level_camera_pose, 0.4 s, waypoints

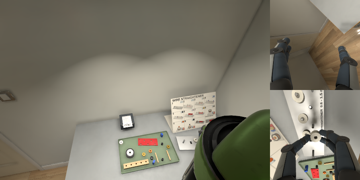R 491 889 489, 0 100 0, 0 0 -100, 21, tips 0 -19 145, 12 19 147, -12 18 147. L -428 734 91, -48 67 56, 44 74 -51, 126, tips 0 75 145, 12 -74 147, -12 -74 147. Base. Camera 1771, 0 63 77, 100 0 0
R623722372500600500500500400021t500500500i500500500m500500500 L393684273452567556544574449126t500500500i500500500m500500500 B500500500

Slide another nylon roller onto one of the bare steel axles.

R627725374500600500500500400007t500509498i500493498m500492497
